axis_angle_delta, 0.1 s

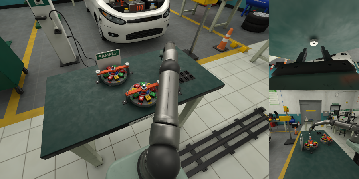R 728 -501 48, 47 -30 -83, 55 84 0, 50. Camera 4 119 671, 60 -26 -76, -40 -91 0

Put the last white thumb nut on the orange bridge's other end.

position: 0.1 0.0 -0.4; rotation: -0.52 0.45 0.72 0.5
